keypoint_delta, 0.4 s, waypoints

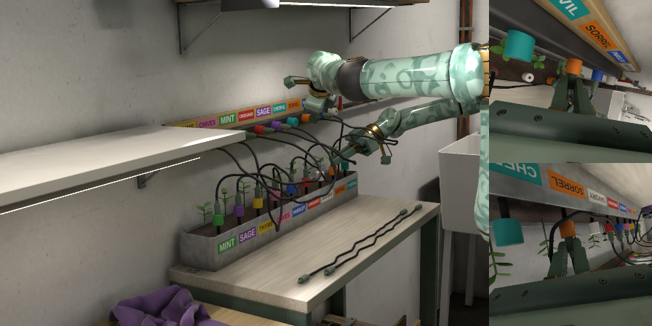R 251 365 1816, -86 46 -24, 27 1 -96, 12. L 188 225 1749, -4 68 73, 43 -65 63, 12. Base. Camera 1362, -1 20 98, 100 4 0

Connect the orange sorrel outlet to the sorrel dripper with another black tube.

R501498499502499490495500513 L502500499496507492506492507 B500500500
